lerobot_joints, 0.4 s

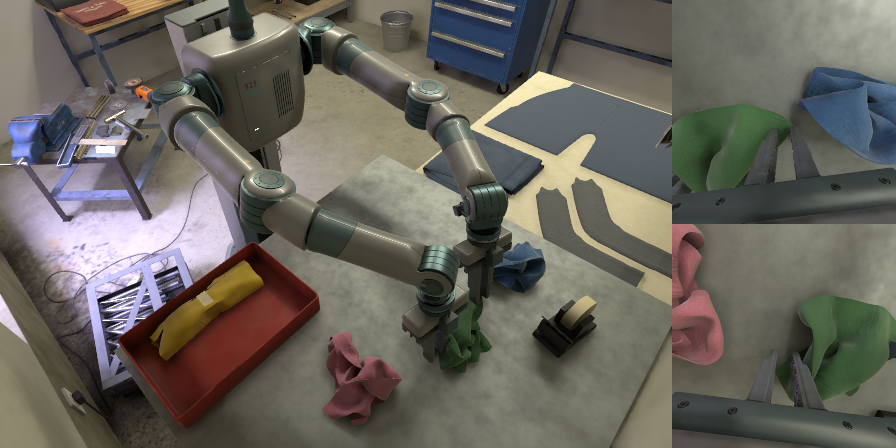R joints 91 12 -105 38 -81 75 -146, 852 -188 25, 12 0 -99, 16 99 2, 22. L joints 87 0 -91 38 -96 74 -155, 842 1 21, 21 -8 -97, 25 97 -2, 20. Torso joints 659. Base. Camera 1033 -603 887, -51 45 -73, 71 71 -5
{"right_j1.pos": 91.3, "right_j2.pos": 12.1, "right_j3.pos": -104.8, "right_j4.pos": 37.6, "right_j5.pos": -80.5, "right_j6.pos": 75.4, "right_j7.pos": -145.9, "right_grip.pos": 17, "left_j1.pos": 86.6, "left_j2.pos": -0.3, "left_j3.pos": -91.1, "left_j4.pos": 38.0, "left_j5.pos": -95.6, "left_j6.pos": 74.0, "left_j7.pos": -155.1, "left_grip.pos": 16, "t1.pos": 658.6, "forward.pos": 0.0, "left.pos": 0.0, "turn_left.pos": 0.0}

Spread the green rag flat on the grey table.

{"right_j1.pos": 91.3, "right_j2.pos": 12.1, "right_j3.pos": -104.8, "right_j4.pos": 37.6, "right_j5.pos": -80.5, "right_j6.pos": 75.4, "right_j7.pos": -145.9, "right_grip.pos": 17, "left_j1.pos": 86.4, "left_j2.pos": 0.2, "left_j3.pos": -91.3, "left_j4.pos": 39.2, "left_j5.pos": -96.1, "left_j6.pos": 73.4, "left_j7.pos": -154.2, "left_grip.pos": 13, "t1.pos": 658.6, "forward.pos": -0.1, "left.pos": 0.0, "turn_left.pos": 0.0}
